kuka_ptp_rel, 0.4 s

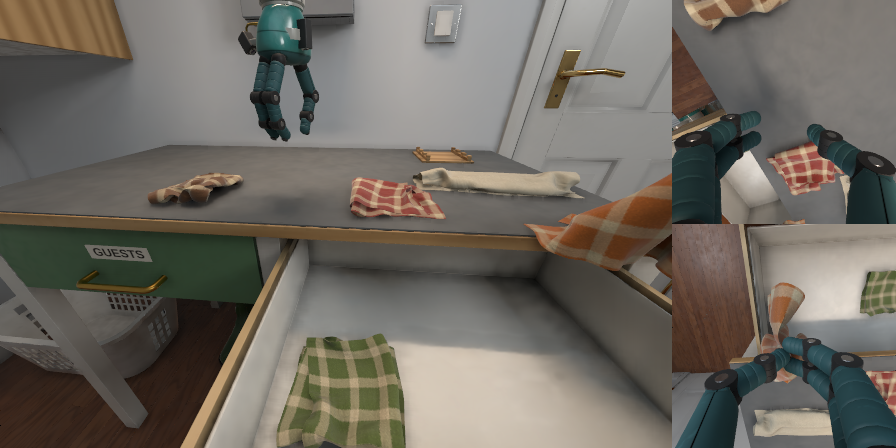R joints 110 99 -80 127 -76 83 143, 395 -310 313, 0 0 -100, 1 100 0, 0, tips 0 -3 141, 12 7 145, -12 7 144. L joints 115 47 -80 72 -82 89 24, 601 115 297, 0 0 -100, 90 -44 1, 46, tips 0 32 145, 12 -31 146, -12 -31 146. Torso joints 407. Base. Head 5 28. Camera 190 8 341, 88 8 -47, 9 -100 0

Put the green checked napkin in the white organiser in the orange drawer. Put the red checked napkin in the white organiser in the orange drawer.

L: PTP_REL {A1 0.13, A2 -3.82, A3 0.42, A4 -1.36, A5 -0.83, A6 0.26, A7 -12.86}
L: GRIP(47.8)
